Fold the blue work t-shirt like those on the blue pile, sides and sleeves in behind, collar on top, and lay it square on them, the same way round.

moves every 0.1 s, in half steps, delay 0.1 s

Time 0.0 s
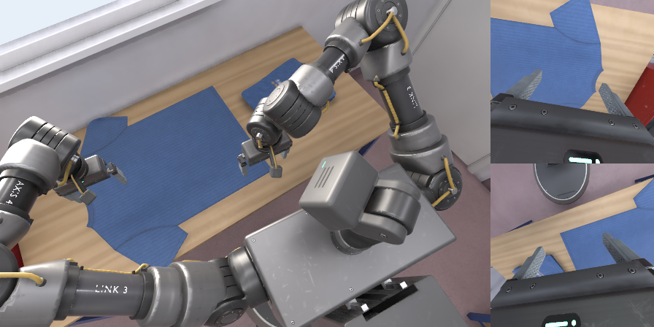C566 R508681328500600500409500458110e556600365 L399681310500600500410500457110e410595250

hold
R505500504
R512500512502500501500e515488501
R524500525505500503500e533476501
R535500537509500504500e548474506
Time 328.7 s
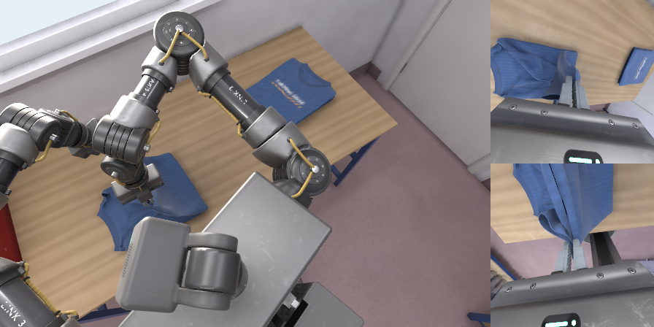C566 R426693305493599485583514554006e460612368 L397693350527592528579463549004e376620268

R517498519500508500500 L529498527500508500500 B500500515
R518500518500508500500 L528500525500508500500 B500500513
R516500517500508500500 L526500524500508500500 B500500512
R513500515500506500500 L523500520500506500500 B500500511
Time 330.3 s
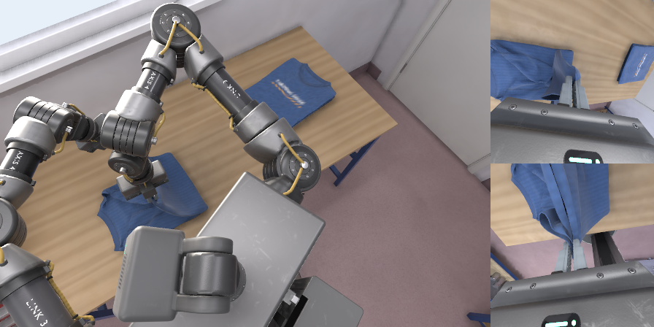C566 R429693308492599486585514551006e459612372 L401693354528592526581463546004e387620272

L499498497
hold
R500498500
R500500500
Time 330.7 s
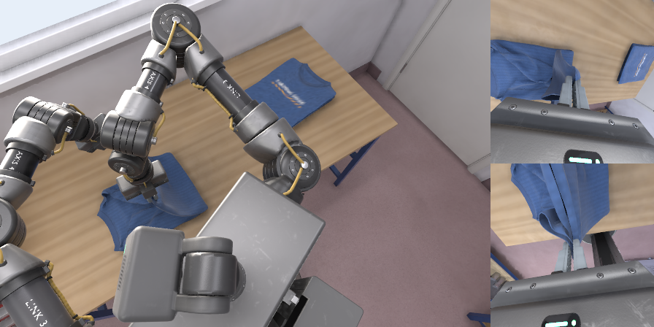C566 R429693308492599486585514551006e459612372 L401693354528592526581463546004e386620272

hold
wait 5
R499502497 L496502498
R494504495 L494506495
R488510492 L486510491
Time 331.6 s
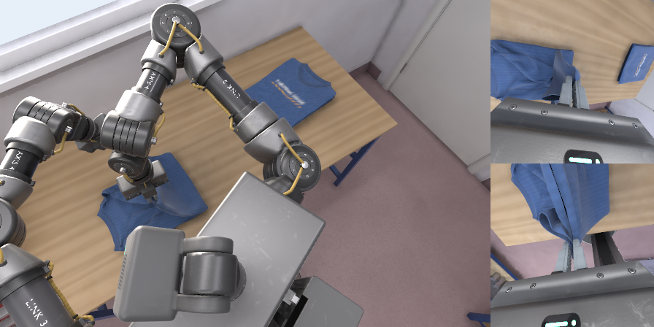C566 R428694308492599486585514551006e458613372 L400693354528592526581463546004e386621271

R483514489 L482514487503500499500
R477518484 L475518483
R472522480501500498500 L471524482504500497500
R467530477 L466530479
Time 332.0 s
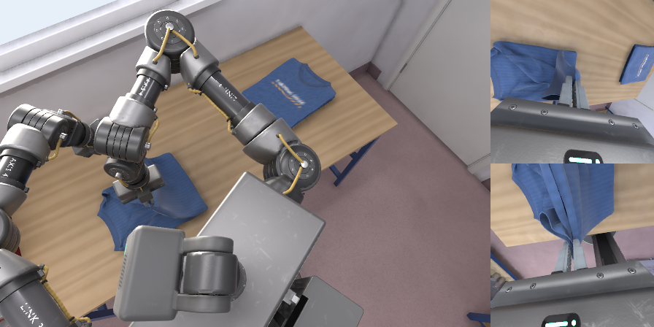C566 R424697305493599486585513551006e454615369 L396697351529592527581462545004e381623268

R465536476 L460534476504500497500
R463540475 L459538474
R463540475501500498500 L459542474504500497500
R463542475 L459542474
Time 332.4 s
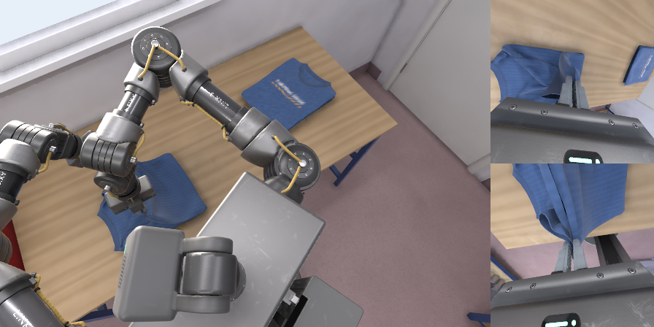C566 R417704300494599486585512551006e447621363 L388704346530591529580460544004e375628263

R463542475 L461544475504500497500
R465544476 L463544475
R466546479501500498500 L465546476505500498500
R468546480 L466546479
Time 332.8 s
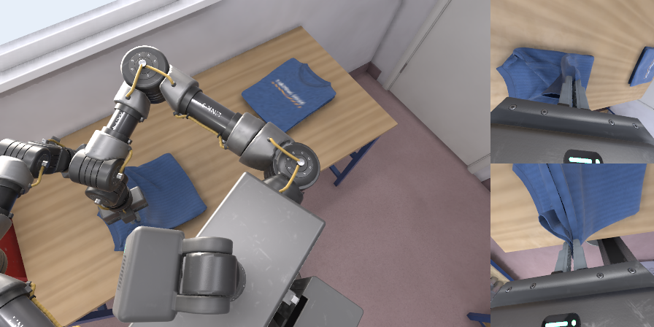C566 R410713296495599487585511551006e441628357 L381713341531590531580458543004e370634258

R468546480 L468548480504500500500
R470548479 L469548481
R473550482 L471550482504500500500
R473552482 L473552482504500500500
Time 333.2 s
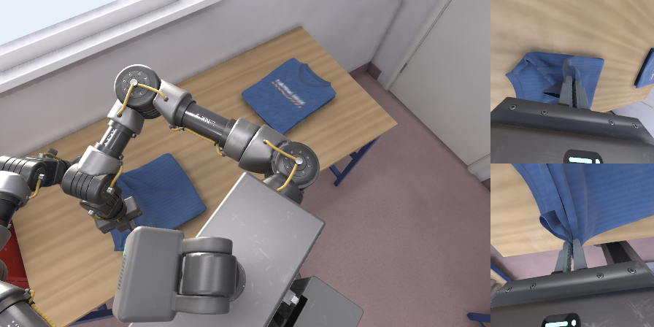C566 R404723292496599487585510551006e436635351 L375723337531589533580457542004e367640255

R473554482e483534472 L473556482504500500500
R473556482498500499500e484536472 L473556482504500502500
R475556483 L475556483504500502500
R476554486 L476554486504500502500
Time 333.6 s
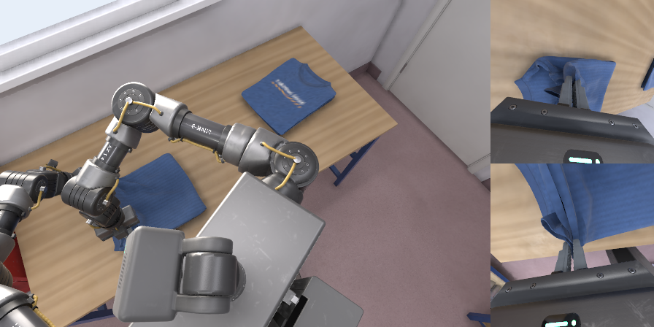C566 R399732289496599486585510551006e434640347 L370732334531588535580456541004e365646252

R476554486 L474556485504500500500
R474554485497500501500 L475554483504500500500
R475552483 L475550483
R478546485498500499500 L477544487
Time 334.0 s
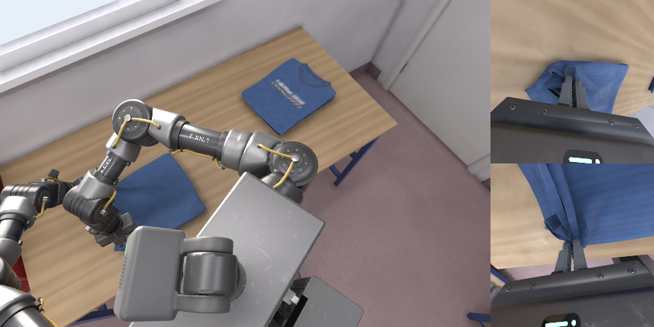C566 R394743286497599485585511551006e431649341 L365743331531588537580455540004e364654251

R482540487 L483538489501500503500
R486532491 L486530491
R488524492 L488524492
R492518494 L492518494502500501500
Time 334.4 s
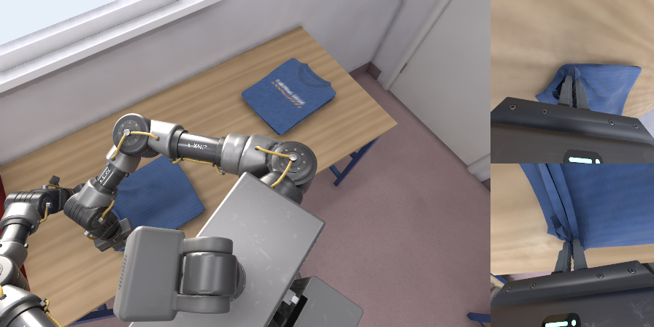C566 R391750284497599485585510551006e430655336 L361750329530588538581456540004e364659250

R494512495 L495512497
R496506498 L496506498
hold
hold
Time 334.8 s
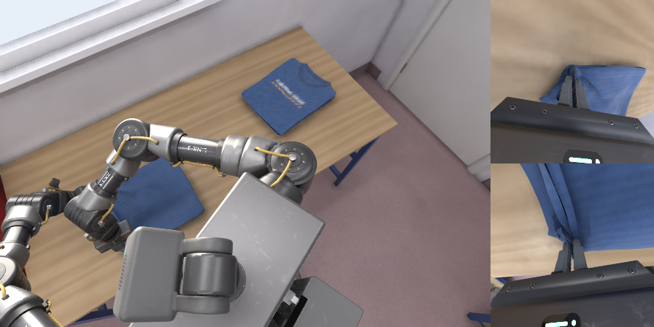C566 R390753283497599485585510551006e430657334 L361752329529588538581456539004e365661250

R500500500498500499500
hold
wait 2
R500500500500500500505 L500500500500500500515
L500500500500500500504
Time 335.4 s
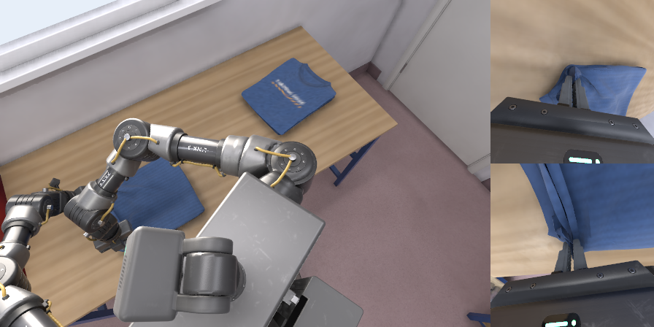C566 R390753283498599484585510551006e430657334 L360752329529588538581456539004e365661250

R500500500500500500507 L500498500500500500509
hold
R500498500500500500508 L498496499501500498507
L498494499
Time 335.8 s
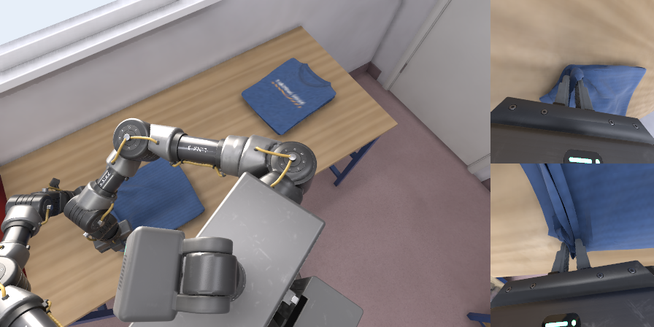C566 R390753283498599484585510551020e430657334 L360752329529588538581456539019e365661250

R498496499502500501505 L498492499498500499506
R498494499 L496490498
R496488498502500501503 L495486496497500501503
R495482497 L493482492
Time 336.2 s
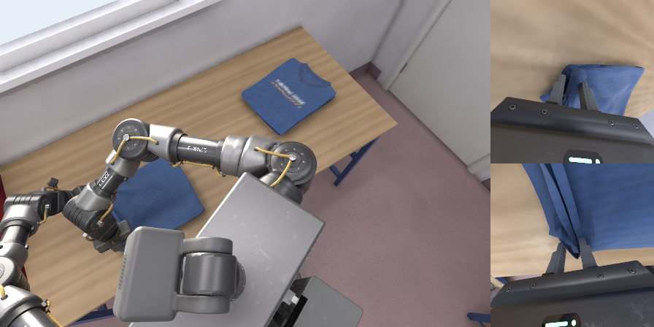C566 R389752283497599485585510551029e429656334 L360750328530588538580455539030e364659250

R494474495500500500503 L489476490497498501503
R494468495502500501500 L486470487496498503500
R495466496 L487468485496500503500
R498466499 L488468483496500505500
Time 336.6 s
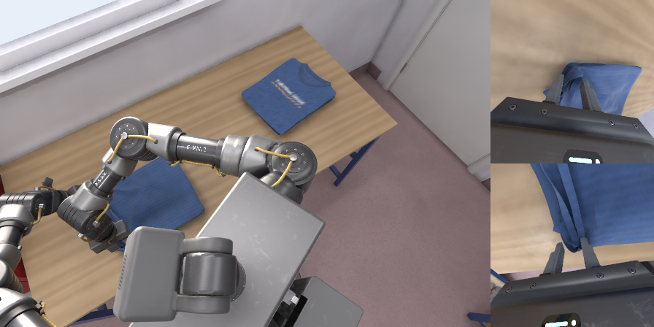C566 R388747282497599485585510551032e429654333 L358746327529588537580457541033e363656248

R506468505503502499504 L490470480493502505504
R516468517504504500500 L489468477492502507500
R528466529505504498500e508464529 L491468469492502507500
R539466539505504498500 L491466464491502509500
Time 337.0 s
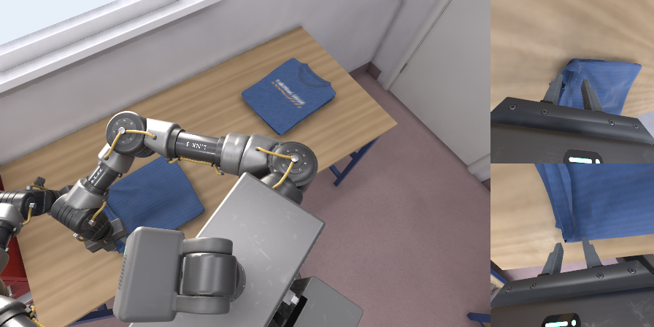C566 R390740284496599488586509550036e430647336 L355739322525591532583462542037e361648245

R546466547505504498503 L492466461491502509503
R551466551505504498500 L498468459491504509500
R553468557506504496500 L499472457489502508500
R550472558506504496500 L502472459489502508500e494456479
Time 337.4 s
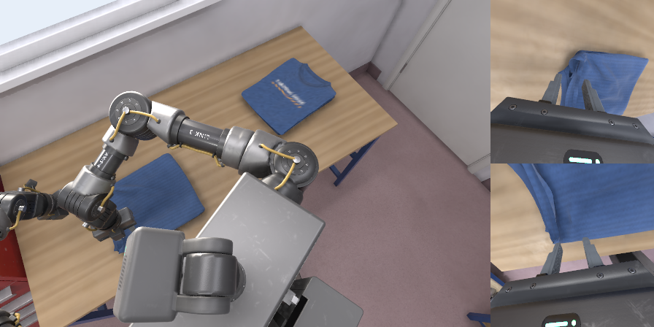C566 R399733293497600491588507548039e434641347 L354733314520594527585470542040e359640240

R544476557506504496503 L506476461491502509503
R536480555505504498500 L511478463492504507500
R530482557505506498500 L515484465492506507500
R525484563507506499500 L517484464493506505500
